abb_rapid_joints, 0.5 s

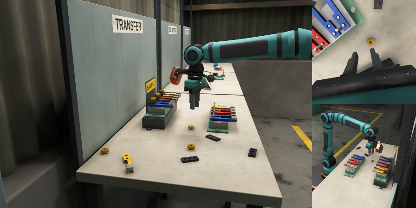R joints 34 2 95 0 83 9, 573 -345 105, 0 -1 -100, 68 73 -1, 33. Base. Camera 869 700 406, -11 -96 -26, -99 12 -2
MoveAbsJ [33.8,1.9,95.0,-0.4,82.9,9.0], vmax, fine, tool0;
g_MoveTo 32.6;
Set_base [0.0,0.0,0.0];

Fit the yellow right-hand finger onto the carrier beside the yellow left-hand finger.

MoveAbsJ [20.5,7.9,90.3,-0.2,81.8,38.8], vmax, fine, tool0;
Set_base [0.1,0.0,0.0];
